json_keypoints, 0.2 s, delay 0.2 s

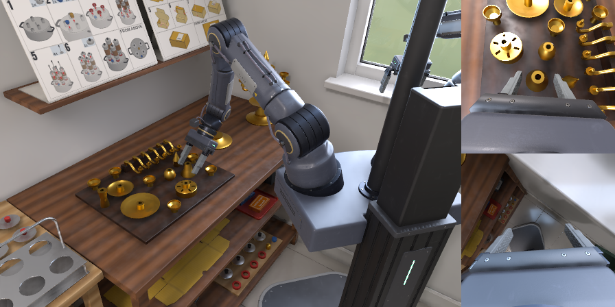R 308 -272 304, 25 -5 -97, -17 -99 0, 110. L 374 455 45, -33 55 -77, 86 50 0, 66. Base. Camera -704 604 799, 81 -23 -54, -25 -97 3
{"right": {"points": [277.1, -266.2, 419.9, 318.9, -207.7, 303.9, 296.5, -335.7, 304.0]}, "left": {"points": [412.9, 388.7, 136.8, 411.2, 477.0, 44.7, 336.6, 433.4, 44.9]}, "base": [0.0, 0.0, 0.000]}

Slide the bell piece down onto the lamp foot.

{"right": {"points": [276.8, -266.2, 419.9, 318.6, -207.6, 303.9, 296.2, -335.7, 304.1]}, "left": {"points": [412.5, 388.4, 119.6, 393.6, 466.1, 27.3, 353.6, 442.8, 27.4]}}
